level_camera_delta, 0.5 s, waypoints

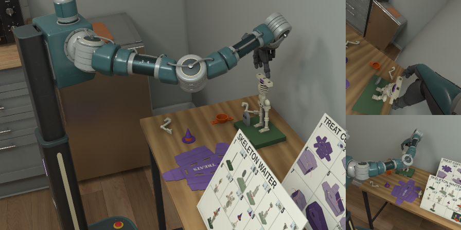R 260 807 1618, 5 100 -2, -22 3 98, 75, tips 15 3 127, 23 92 126, 6 94 125, -10 40 66, -21 39 59. Base. Camera 1903, -4 51 86, 100 8 0

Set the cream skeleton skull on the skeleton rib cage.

R489505464493561495478t500510498i500487500m500486501r500500500l500500499 B500500500
